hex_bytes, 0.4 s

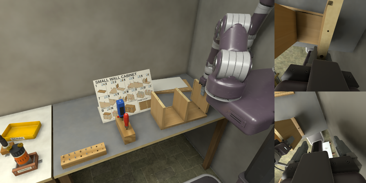R 644 535 1006, 0 100 0, 99 0 17, 90. L 446 679 946, -1 100 0, 95 1 32, 22. Base. Camera 1659, -1 57 82, 100 2 0

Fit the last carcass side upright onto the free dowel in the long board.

8008048018008008000A182D88A8CE7F58067E0FFB800800800
